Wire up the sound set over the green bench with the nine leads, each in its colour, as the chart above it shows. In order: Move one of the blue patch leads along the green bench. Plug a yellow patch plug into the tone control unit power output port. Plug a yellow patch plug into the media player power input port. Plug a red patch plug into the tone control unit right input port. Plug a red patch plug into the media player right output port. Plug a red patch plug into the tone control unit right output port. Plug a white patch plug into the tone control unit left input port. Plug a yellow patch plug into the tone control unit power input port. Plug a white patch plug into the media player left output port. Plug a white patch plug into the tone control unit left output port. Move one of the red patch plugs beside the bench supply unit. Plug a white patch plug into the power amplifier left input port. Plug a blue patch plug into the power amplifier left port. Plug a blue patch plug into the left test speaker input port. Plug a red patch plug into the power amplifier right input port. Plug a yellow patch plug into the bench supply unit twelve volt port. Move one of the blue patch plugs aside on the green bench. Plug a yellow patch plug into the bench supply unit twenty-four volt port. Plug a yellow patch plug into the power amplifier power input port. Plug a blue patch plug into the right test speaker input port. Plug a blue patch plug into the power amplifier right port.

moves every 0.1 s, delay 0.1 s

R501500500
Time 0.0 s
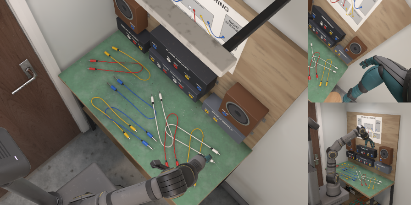C568 R528782312500600500577500564081t513490603i518589604m503590605e448782281

Rm500499500
Ri498500500m500484499
Ri496500500m500463488
Ri496500500m501452468
Ri497500500m502463463
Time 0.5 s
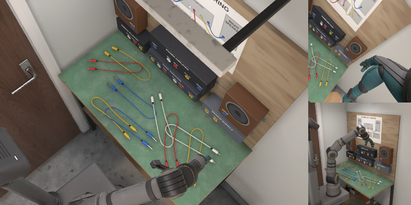C568 R528782312500600500577500564074t513490603i515589604m503563600e448782281

Rm502483472
hold
Rm500498494
Rm500500496
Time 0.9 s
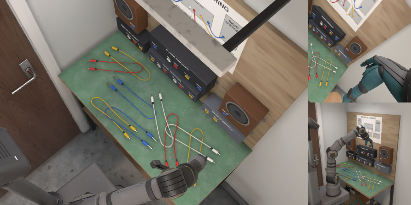C568 R528782312500600500577500564061t513489603i513589604m505537567e448782281

B500504501
B501515502
Rm500500499 B502529503
B503543505
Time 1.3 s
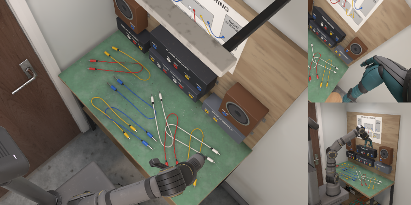C568 R527782313500600500577500564061t513489603i513589604m505537563e447782283

B503553507
B504560508
B504562508
B504561508
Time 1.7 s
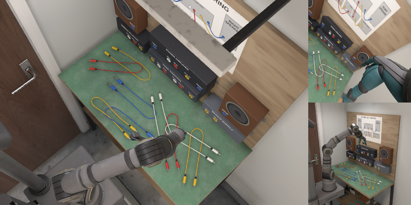C568 R513782332500600500576500566061t513489603i513589604m505537562e434782300

B503555507
B503546506
B502534504
B501519502
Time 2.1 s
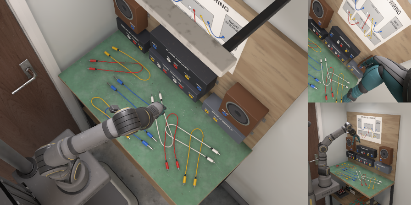C568 R497782355500600500574500567061t513489603i513589604m505537562e420782319

hold
hold
hold
hold
